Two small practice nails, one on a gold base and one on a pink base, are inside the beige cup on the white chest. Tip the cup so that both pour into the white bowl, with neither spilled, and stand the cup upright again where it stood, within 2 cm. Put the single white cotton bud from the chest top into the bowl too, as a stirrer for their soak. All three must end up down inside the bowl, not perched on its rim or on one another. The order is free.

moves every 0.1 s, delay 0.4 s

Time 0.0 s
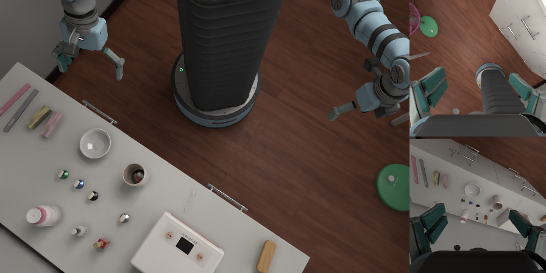C575 R433672338486593466598508481120e399613400 L598685317500600500402500480120e586646373

hold
R500501500 L500501500
R500505500e500505500 L500505500e500505500
R500510500e500510500 L500511500e500511500
R500516500e500517500 L500517501e500518500
R500520500e500521500 L500520500e500520500
R500525500e500525500 L500524500e500523500
R500528501e500528500 L500527500e500525500
R500525501e500526500 L500525500e500525500
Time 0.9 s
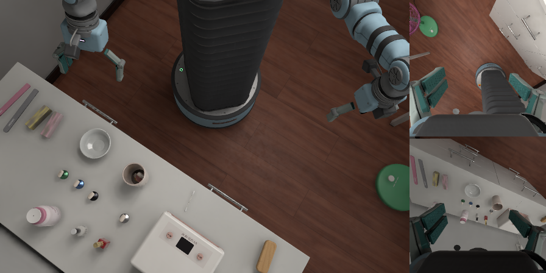C575 R433674338486593466598508481120e399616400 L598687317500600500402500480120e586648373

R500524500e500524500 L500524500e500524500
R500522500e500522500 L500522500e500523500
R500522500e500522500 L500522500e500523500
R500521500e500522500 L500522500e500523500
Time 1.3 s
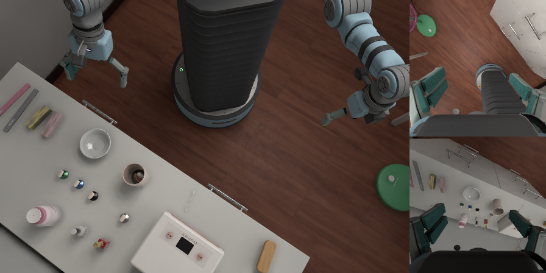C575 R433684338486593466598508481120e398626399 L598697317500600500402500480120e586657373

R500523501e500523500 L500523500e500523500
R500523501e500523500 L500522500e500523500
R500522500e500522500 L500522500e500523500
R500522500e500523500 L500523501e500524500
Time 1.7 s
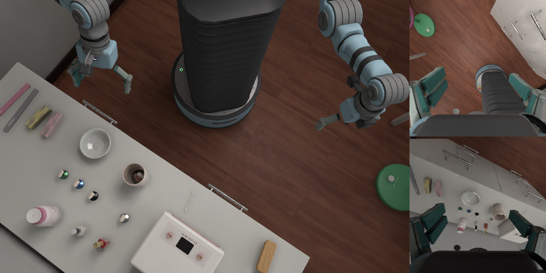C575 R433694338486593466598508481120e398636399 L598707317500600500402500480120e586667373

R500522500e500522500 L500522501e500523500
R500521500e500522500 L500521500e500521500
R500521501e500522500 L500522500e500521500
R500521500e500522500 L500521500e500521500
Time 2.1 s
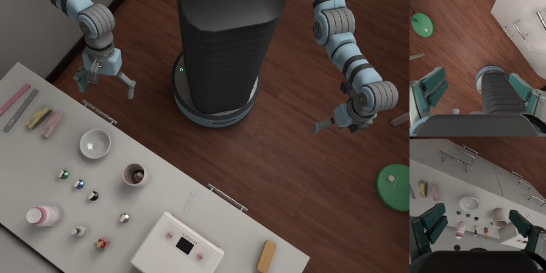C575 R433704338486593466598508481120e398645399 L598716317500600500402500480120e586677373

R500522500e500521500 L501521500e500522500
R500522500e500521500 L501522500e500522500
R501522501e500522500 L500523500e500523500
R501521501e500522500 L500521500e500522500
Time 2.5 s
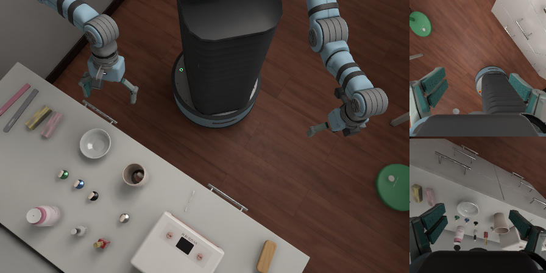C575 R433713338486593466598508481120e398654399 L597726317500600500402500480120e586686373

R500518500e500518500 L500517500e500520500
R500514500e501514501 L500514501e500517499
R500508500 L500508501e501511500
hold
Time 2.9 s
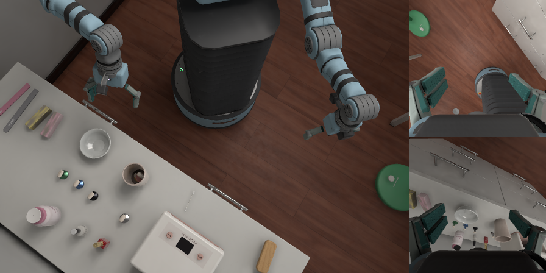C575 R433722338486593466598508481120e398663399 L598735317500600500402500480120e586695373

hold
L500501500
hold
hold
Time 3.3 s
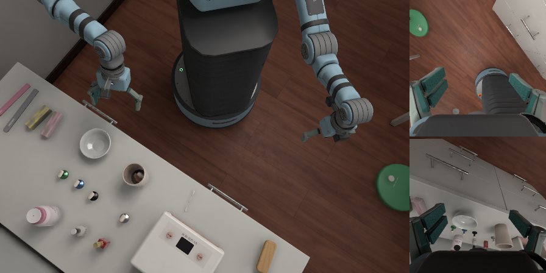C575 R433728338486593466598508481120e399669400 L598741317500600500402500480120e586702373

R502502496498500499482
R503503492495499498500
R504504487493498498500e495547500
R504504487493498498500e499543497
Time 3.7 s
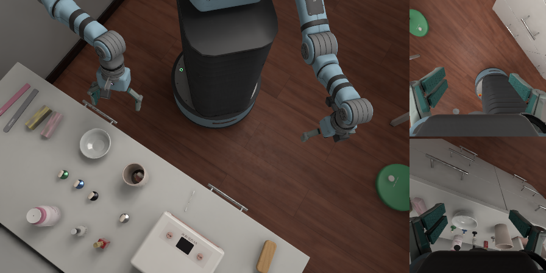C575 R433728338486593466598508481120e399669400 L598741317500600500402500480120e586702373

R502503492e500523499
Re500509500
hold
hold
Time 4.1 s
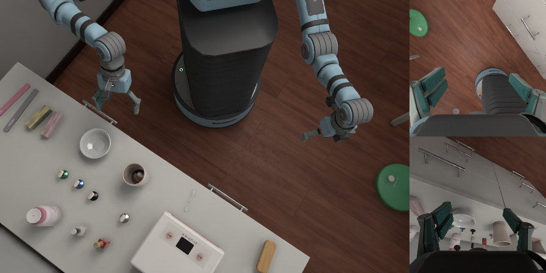C575 R434729335488591461598505482102e398678399 L598741317500600500402500480120e586702373

R503501496497499500515
R506502489493498499513e502516498
R511503482488497500500
R515502478484497500500
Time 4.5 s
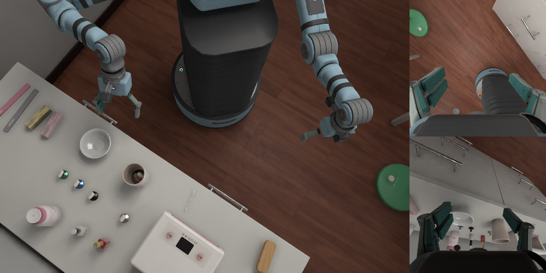C575 R434729333489590458598503483102e398684399 L598741317500600500402500480120e586701373

R518500475481497501497
R518499475480499502494
R518498474479501502500
R517499473480503502500
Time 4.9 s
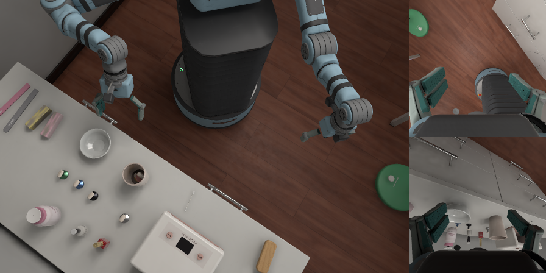C575 R436730329491586450599502485115e399692398 L598741317500600500402500480120e586702373

R517499473480505503497
R518498474480506503495
R519492479481507504500
R519487485483508504500
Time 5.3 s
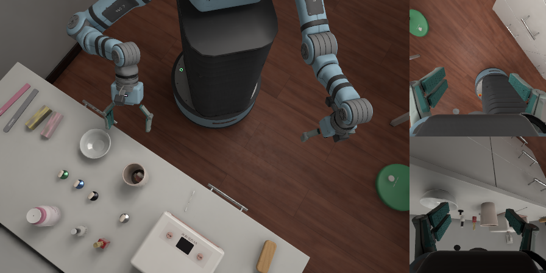C575 R443730319491570430599500487109e408716395 L598741317500600500402500480120e586702373

R515492489487507503500
R510499489491505503500
R505503492495503502500
R502501497497501501497
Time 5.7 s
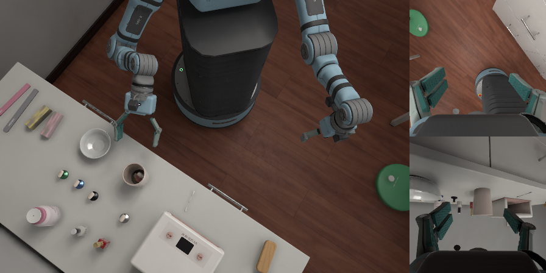C575 R452728307481547414598500479104e440744392 L598741317500600500402500480120e586702373

R500500500499500500500
hold
hold
hold
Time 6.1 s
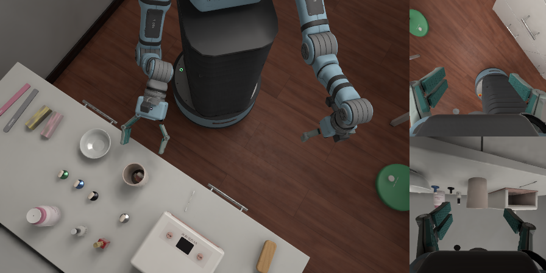C575 R455727304475538411596501473104e452748393 L598741317500600500402500480120e586702373

R497505493499500500500
R494511485497500500500
R491518474493500501500
R489521466490500503489
R488519465491500503500
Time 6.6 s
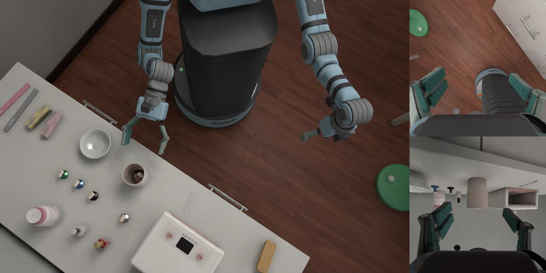C575 R455727304475538411596500473101e452748394 L598741317500600500402500480120e586702373

R490515468493500501489
R492510475
R495506481499500500462
R497502490
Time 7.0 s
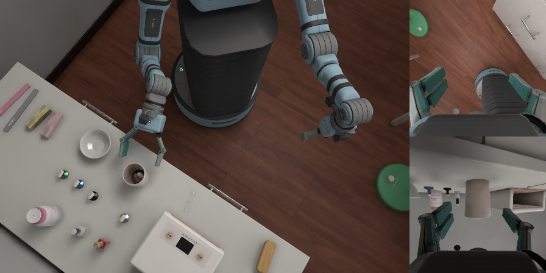C575 R452733293474530408596500473097e450748394 L598741317500600500402500480120e586702373

hold
hold
hold
hold
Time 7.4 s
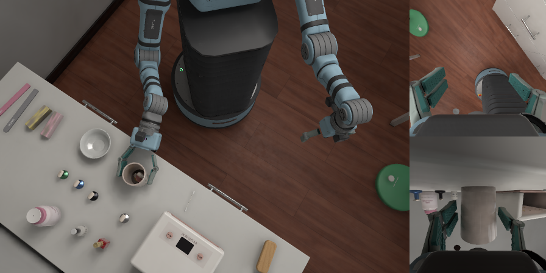C575 R448738282473524407596499472079e451746390 L598741317500600500402500480120e586702373

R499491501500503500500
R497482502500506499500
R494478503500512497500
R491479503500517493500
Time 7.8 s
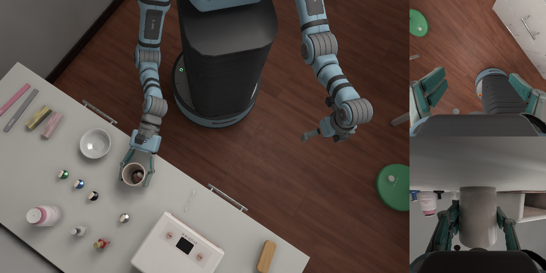C575 R448738281473524407596500472065e451746390 L598741317500600500402500480120e586702373

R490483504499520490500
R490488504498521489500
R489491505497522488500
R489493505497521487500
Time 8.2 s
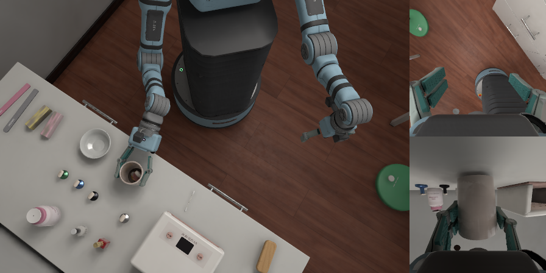C575 R446732282464526410592497461067e453745386 L597741317500600500402500480120e586702373

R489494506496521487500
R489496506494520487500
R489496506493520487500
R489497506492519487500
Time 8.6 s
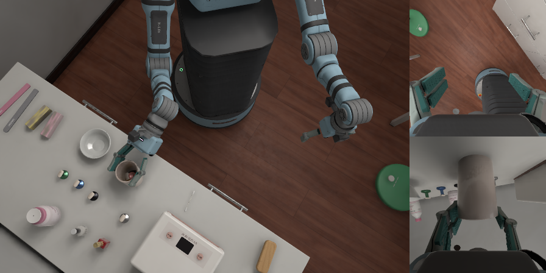C575 R441728284444531423576481437067e462742379 L598741317500600500402500480120e586702373

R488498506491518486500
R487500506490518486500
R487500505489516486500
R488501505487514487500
